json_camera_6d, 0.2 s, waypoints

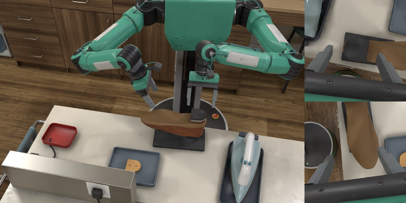R 4 -19 1370, 43 67 60, -12 71 -70, 85. L 191 6 1356, -5 93 35, -99 -9 9, 85. Camera 1180, -1 -71 -71
{"right": {"position": [0.004, -0.019, 1.370], "rotation": [0.896, -0.230, -0.381, -0.116, 0.705, -0.699], "gripper": 0.085}, "left": {"position": [0.191, 0.006, 1.356], "rotation": [-0.112, 0.346, -0.931, -0.992, -0.090, 0.086], "gripper": 0.085}}

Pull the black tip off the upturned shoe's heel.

{"right": {"position": [0.004, -0.019, 1.370], "rotation": [0.896, -0.230, -0.381, -0.116, 0.705, -0.700], "gripper": 0.085}, "left": {"position": [0.189, 0.021, 1.361], "rotation": [-0.115, 0.347, -0.931, -0.992, -0.085, 0.090], "gripper": 0.085}}
